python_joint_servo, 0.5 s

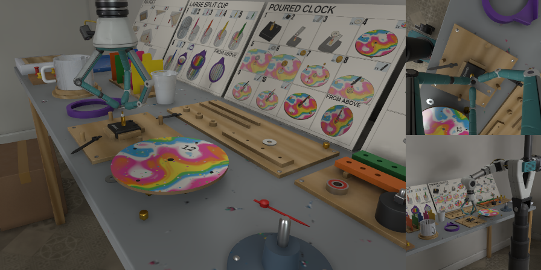R joints 85 7 -107 87 -96 73 -92, 423 121 43, 1 0 -100, 100 -9 1, 19, tips 0 -13 165, 17 8 167, -14 7 167. Torso joints 425. Camera 179 -519 284, 53 75 -39, 82 -58 0
arm.servo_j([1.476, 0.120, -1.859, 1.525, -1.676, 1.267, -1.610])
arm.gripper.move(0.019)
arm.move_thumb(0.000, -0.013, 0.165)
arm.move_index(0.017, 0.008, 0.167)
arm.move_middle(-0.014, 0.007, 0.167)
torso.move(0.425)

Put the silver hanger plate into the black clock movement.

arm.servo_j([1.473, 0.124, -1.863, 1.531, -1.674, 1.261, -1.705])
arm.gripper.move(0.004)
arm.move_index(0.012, 0.007, 0.165)
arm.move_middle(-0.010, 0.006, 0.165)
